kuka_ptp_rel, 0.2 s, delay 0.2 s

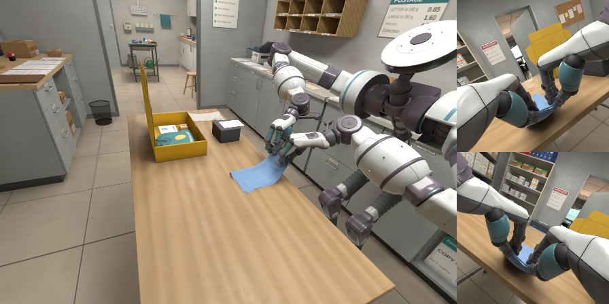R joints -26 125 53 138 25 -51 103, 661 -93 76, 32 25 -91, 91 20 37, 0, tips 20 50 153, 31 64 155, 4 63 154. L joints 105 42 -72 135 27 -79 78, 664 -21 76, 32 -24 -92, -91 19 -37, 0, tips 19 -50 154, 30 -65 156, 5 -65 154. Torso joints 295. Base. Camera 1178 534 525, -37 -77 -52, -92 39 7

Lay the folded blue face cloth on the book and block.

R: PTP_REL {A1 3.93, A2 1.24, A3 -0.40, A4 -2.34, A5 7.61, A6 2.21, A7 -3.82}
L: PTP_REL {A1 2.20, A2 -0.87, A3 2.10, A4 -2.32, A5 5.30, A6 -0.83, A7 -2.04}
L: GRIP(0.5)
